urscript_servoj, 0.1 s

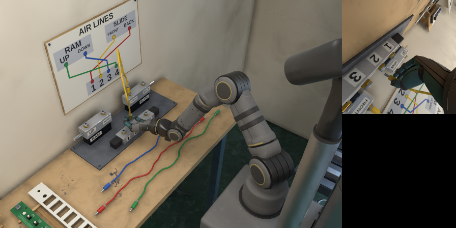R joints 22 45 20 112 -25 -55 -88, 637 4 943, 92 -37 -14, 37 93 -1, 7, tips 13 27 105, 17 46 105, 3 48 105. Torso joints 558. Base. Camera -116 695 1900, 46 -57 -68, -78 -62 0
servoj([0.3927, 0.7883, 0.3552, 1.9463, -0.4431, -0.9561, -1.5373])
rq_move(231)
set_thumb([0.013, 0.027, 0.105])
set_index([0.017, 0.046, 0.105])
set_middle([0.003, 0.048, 0.105])
set_torso([0.558])
set_base([0.000, 0.000, 0.0000])

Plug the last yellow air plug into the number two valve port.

servoj([0.4170, 0.8173, 0.3774, 1.9451, -0.4739, -1.0071, -1.4693])
rq_move(255)
set_thumb([0.014, 0.035, 0.103])
set_index([0.017, 0.041, 0.103])
set_middle([0.004, 0.046, 0.104])
set_base([0.000, 0.000, 0.0001])
